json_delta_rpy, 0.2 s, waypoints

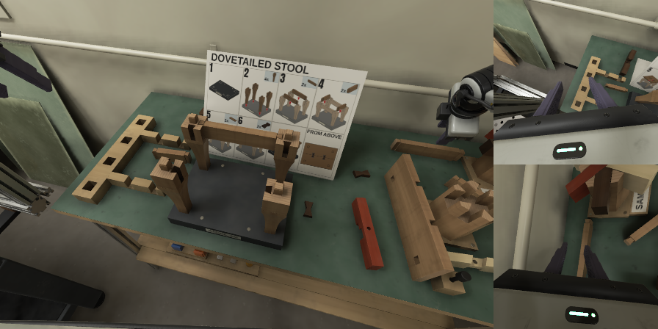R 642 -558 95, 36 -42 -83, -86 19 -47, 42. L 512 444 311, 55 17 -82, 30 -95 0, 66. Base. Head 2 52. Camera 146 2 555, 62 2 -79, 3 -100 0

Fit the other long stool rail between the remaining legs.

{"right": {"position": {"x": 0.0, "y": 0.0, "z": -10.0}, "rotation": {"roll": -0.2, "pitch": -0.1, "yaw": 0.3}}, "left": {"position": {"x": -0.4, "y": 0.0, "z": 0.3}}}
